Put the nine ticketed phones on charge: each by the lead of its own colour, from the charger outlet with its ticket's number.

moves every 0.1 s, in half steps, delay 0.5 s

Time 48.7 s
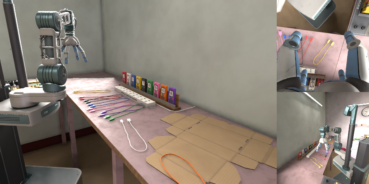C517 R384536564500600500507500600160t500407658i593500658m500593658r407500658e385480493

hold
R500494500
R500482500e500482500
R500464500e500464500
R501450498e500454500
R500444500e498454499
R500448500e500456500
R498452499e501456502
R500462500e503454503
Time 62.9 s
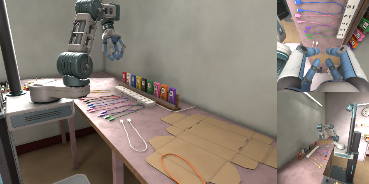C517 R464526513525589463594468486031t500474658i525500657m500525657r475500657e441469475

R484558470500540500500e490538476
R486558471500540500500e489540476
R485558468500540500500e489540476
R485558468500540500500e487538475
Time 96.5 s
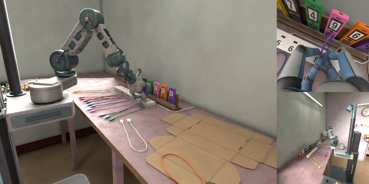C517 R507586521547575547535533412015t500475656i509500649m500510652r493500650e440478487

R500514500t500532480i473500479m500468472r529500475
Rt500535477i469500474m500464467r532500470
Rt500537475i468500472m500463464r534500467
Rr534500468
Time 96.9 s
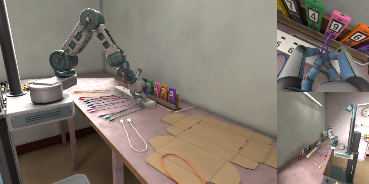C517 R507587523547575547535533412016t500475657i509500649m500510652r493500650e440478488

R502510499m500463465e499506504
R502504499e494502505
R501496498
R503494497
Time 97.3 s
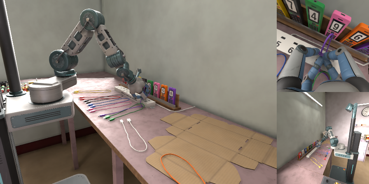C517 R507587523547574548536533413015t500475656i509500649m500510652r493500650e441479488

R504492495t500535477i470500475m500465468r532500471
R504500495t500530482i475500482m500470475r526500478
R503510497t500527485i479500486m500474480r522500483
R501514498
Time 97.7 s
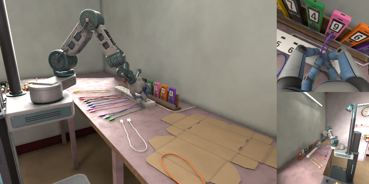C517 R507587523547574547535533413015t500475656i509500649m500510652r493500650e440479488

R500514500
R500514500t500531482i475500482m500469475r527500478
Rt500534479i471500477m500466470r530500473
Rt500537475i468500472m500462464r534500468
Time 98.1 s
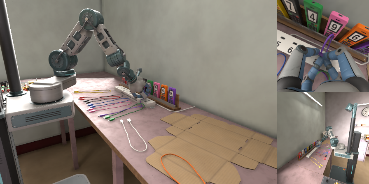C517 R507586522547575547535533412015t500475656i509500649m500510652r493500650e440478488

hold
R500512500
R500506500
R499498502
